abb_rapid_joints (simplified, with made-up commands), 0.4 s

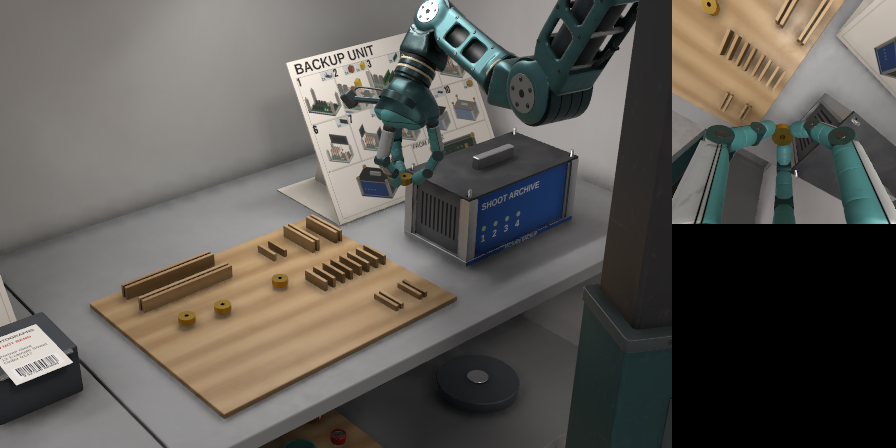R joints -17 22 80 41 -111 84, 448 183 162, 0 0 -100, 57 -82 0, 21, tips 0 -20 150, 15 9 150, -16 9 150. Torso joints 839. Base. Camera -926 557 816, 87 -17 -46, -19 -98 -1
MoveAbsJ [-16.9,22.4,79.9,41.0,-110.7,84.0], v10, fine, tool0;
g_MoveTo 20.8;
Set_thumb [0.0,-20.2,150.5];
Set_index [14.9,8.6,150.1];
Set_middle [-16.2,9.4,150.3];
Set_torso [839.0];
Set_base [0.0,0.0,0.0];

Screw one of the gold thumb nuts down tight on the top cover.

MoveAbsJ [-9.9,33.7,67.4,40.0,-112.3,78.1], v300, fine, tool0;
g_MoveTo 6.0;
Set_thumb [0.0,-14.0,147.8];
Set_index [6.7,4.1,146.2];
Set_middle [-7.9,4.8,146.4];
